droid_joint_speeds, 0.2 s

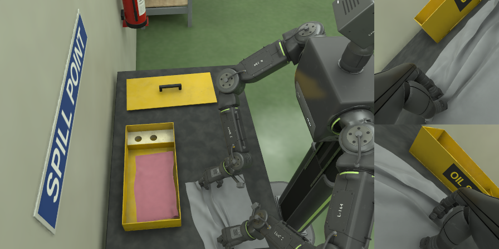R joints 58 3 -116 85 17 -75 112, 412 73 13, 2 0 -100, 100 1 2, 37, tips 12 7 104, 18 50 106, 3 63 105, -11 46 103, -23 50 92. L joints 56 64 -119 112 -11 -48 110, 371 282 13, 1 0 -100, -100 -1 -1, 7, tips 13 -27 104, 17 -39 104, 3 -54 104, -11 -41 103, -24 -43 91. Torso joints 894. Base. Camera 552 603 1152, -5 -60 -80, -100 7 1

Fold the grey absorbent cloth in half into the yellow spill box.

[0.00, 0.00, 0.00, 0.00, 0.00, 0.00, 0.00, 0.66, 0.003, 0.041, 0.000, 0.000, 0.000, 0.000, 0.000, -0.005, 0.000, 0.000, 0.032, 0.001, -0.003, 0.018, 0.000, 0.00, 0.00, 0.00, 0.00, 0.00, 0.00, 0.00, 1.00, 0.000, 0.000, 0.000, 0.000, 0.000, 0.000, 0.000, 0.000, 0.000, 0.000, 0.000, 0.000, 0.000, 0.000, 0.000, 0.000, 0.000, 0.000, 0.00]
